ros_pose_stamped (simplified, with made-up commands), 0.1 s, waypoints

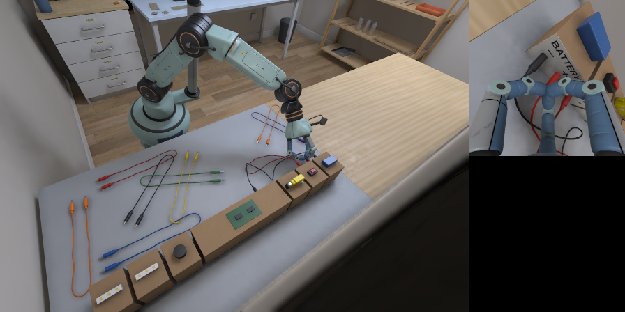R 638 323 39, 69 -1 -72, 29 -91 29, 0, tips 0 -8 133, 6 3 130, -7 6 134. Base. Camera 885 -189 636, -50 38 -78, 54 84 6
pose: {position: {x: 0.6383, y: 0.3227, z: 0.0388}, orientation: {x: 0.907, y: 0.193, z: 0.365, w: 0.085}}
gripper: {position: 0.0000}
thumb: {thumb_x: 0.0000, thumb_y: -0.0083, thumb_z: 0.1329}
index: {index_x: 0.0059, index_y: 0.0031, index_z: 0.1298}
middle: {middle_x: -0.0067, middle_y: 0.0061, middle_z: 0.1340}
base: {forward: 0.0000, left: 0.0000, turn_left: 0.000}

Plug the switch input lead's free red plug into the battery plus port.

pose: {position: {x: 0.6328, y: 0.3214, z: 0.0408}, orientation: {x: 0.907, y: 0.191, z: 0.365, w: 0.083}}
gripper: {position: 0.0236}
thumb: {thumb_x: 0.0000, thumb_y: -0.0210, thumb_z: 0.1327}
index: {index_x: 0.0170, index_y: 0.0100, index_z: 0.1328}
middle: {middle_x: -0.0183, middle_y: 0.0105, middle_z: 0.1326}
base: {forward: 0.0003, left: 0.0001, turn_left: 0.000}
